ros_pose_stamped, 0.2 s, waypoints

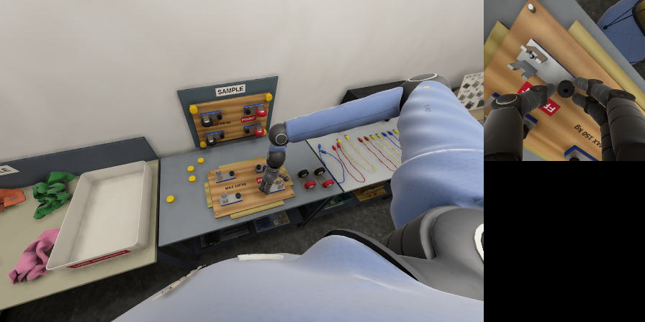R 519 -257 70, 1 0 -100, -67 75 -1, 28, tips 0 -26 176, 15 25 178, -15 24 177. Camera 129 -24 857, 60 -13 -79, -22 -98 0
pose: {position: {x: 0.5194, y: -0.2572, z: 0.0699}, orientation: {x: -0.357, y: 0.934, z: -0.002, w: 0.004}}
gripper: {position: 0.0280}
thumb: {thumb_x: 0.0000, thumb_y: -0.0260, thumb_z: 0.1763}
index: {index_x: 0.0152, index_y: 0.0246, index_z: 0.1780}
middle: {middle_x: -0.0152, middle_y: 0.0245, middle_z: 0.1775}

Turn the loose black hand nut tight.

pose: {position: {x: 0.5197, y: -0.2570, z: 0.0705}, orientation: {x: -0.543, y: 0.840, z: -0.004, w: 0.001}}
gripper: {position: 0.0289}
thumb: {thumb_x: 0.0000, thumb_y: -0.0266, thumb_z: 0.1763}
index: {index_x: 0.0152, index_y: 0.0240, index_z: 0.1779}
middle: {middle_x: -0.0152, middle_y: 0.0241, middle_z: 0.1774}
